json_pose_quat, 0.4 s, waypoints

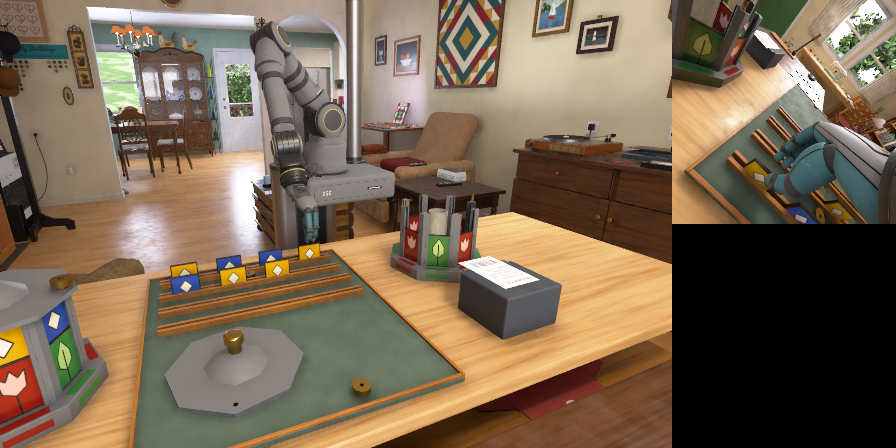R 409 -184 75, 0 0 -100, 100 -3 0, 18, tips 13 24 104, 17 55 106, 3 55 105. Base. Camera 1210 -458 381, -87 37 -32, 40 92 -2
{"arm": {"position": [0.409, -0.184, 0.075], "rotation": [0.000, -0.716, -0.698, 0.001], "gripper": 0.018, "thumb": [0.013, 0.024, 0.104], "index": [0.017, 0.055, 0.106], "middle": [0.003, 0.055, 0.105]}, "base": [0.000, 0.000, 0.000]}

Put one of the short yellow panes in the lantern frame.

{"arm": {"position": [0.409, -0.183, 0.065], "rotation": [0.001, -0.716, -0.698, 0.001], "gripper": 0.012, "thumb": [0.013, 0.028, 0.104], "index": [0.017, 0.050, 0.106], "middle": [0.003, 0.052, 0.105]}}
